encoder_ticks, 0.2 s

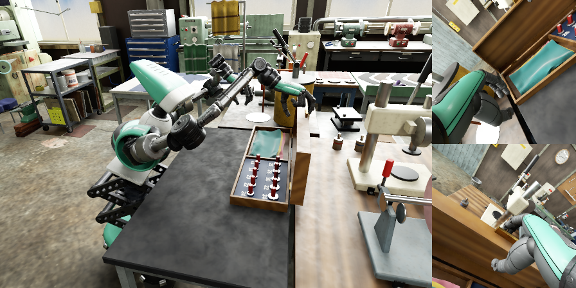R joints 144 22 -76 57 64 -83 38, 759 -152 229, 27 -3 -96, 96 -10 27, 60, tips 15 10 124, 24 85 125, 6 85 125, -10 41 66, -22 39 59. L joints 132 46 -57 113 81 -101 50, 533 121 162, 13 -2 -99, -97 22 -13, 28, tips 15 -25 124, 24 -68 126, 6 -68 125, -10 -40 66, -21 -39 59. Torso joints 40. Base. Camera 624 -1121 606, -16 87 -47, 99 16 -3
3684,2301,1183,2694,2779,1101,2476,60,15,10,124,24,85,125,6,85,125,-10,41,66,-22,39,59,3555,2576,1403,3332,2970,900,2620,28,15,-25,124,24,-68,126,6,-68,125,-10,-40,66,-21,-39,59,40,0,0,2048

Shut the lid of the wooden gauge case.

3692,2288,1189,2669,2794,1079,2462,59,15,9,124,24,83,125,6,84,125,-10,40,66,-21,40,58,3555,2576,1403,3333,2971,900,2620,29,15,-25,124,24,-68,126,6,-68,125,-10,-40,66,-21,-39,59,40,0,0,2048
